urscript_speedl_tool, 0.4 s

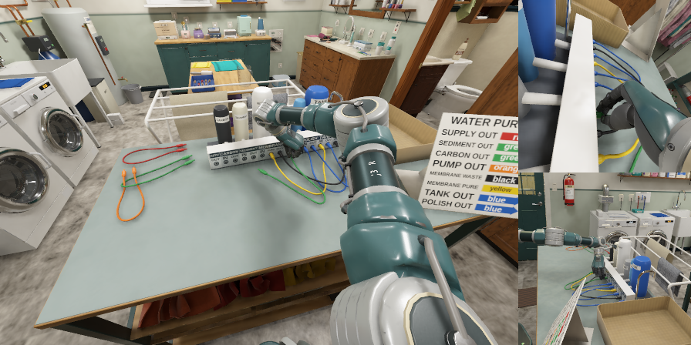R 132 478 626, 2 99 16, 99 1 -17, 0, tips 6 39 124, 24 53 126, 8 56 128, -10 41 63, -21 40 57. Base. Head -36 43. Camera 1380, 0 68 73, 100 0 0

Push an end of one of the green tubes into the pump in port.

speedl(in_tool([-0.003, -0.007, 0.000, 0.01, -0.01, -0.02]), a=5)
rq_move(255)
set_thumb([0.000, 0.000, 0.000])
set_index([0.000, 0.000, 0.000])
set_middle([0.000, 0.000, 0.000])
set_ring([0.000, 0.000, 0.000])
set_little([0.000, 0.000, 0.000])
set_base([0.000, 0.000, 0.000])
set_head([0.00, 0.00])
